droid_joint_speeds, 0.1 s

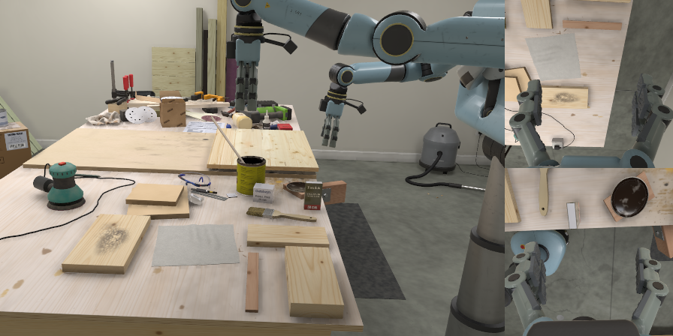R joints -11 68 110 63 -79 18, 368 -487 237, 15 0 -99, 0 -100 0, 104. L joints 82 -22 25 -3 -107 21, 629 -4 452, 0 0 -100, 0 100 0, 104. Torso joints 685. Camera 605 1017 660, 1 -94 -33, -100 -2 3

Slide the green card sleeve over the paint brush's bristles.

[-0.09, -0.75, -0.08, -0.78, 0.28, -0.17, 0.00, 0.01, 0.00, -0.02, 0.00, 0.01, 0.00, 0.00, 0.000]
